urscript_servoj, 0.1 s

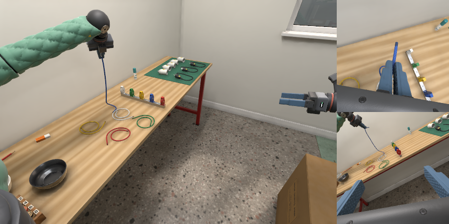R joints 51 36 -38 94 -64 59 -38, 859 -89 1066, 10 97 -20, 96 -15 -23, 110. L joints 86 79 -71 97 -125 94 71, 757 756 1141, 32 51 -80, 85 -53 0, 4. Torso joints 632. Camera 140 45 1408, 72 38 -58, 46 -89 0
servoj([0.8894, 0.6273, -0.6571, 1.6422, -1.1229, 1.0328, -0.6629]) # right
rq_move(0) # right
servoj([1.5051, 1.3741, -1.2428, 1.6995, -2.1785, 1.6337, 1.2335]) # left
rq_move(245) # left
set_torso([0.632])

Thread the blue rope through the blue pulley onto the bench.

servoj([0.8903, 0.6263, -0.6579, 1.6402, -1.1231, 1.0334, -0.6624]) # right
servoj([1.4983, 1.3798, -1.2282, 1.7618, -2.1636, 1.5791, 1.1607]) # left
rq_move(254) # left
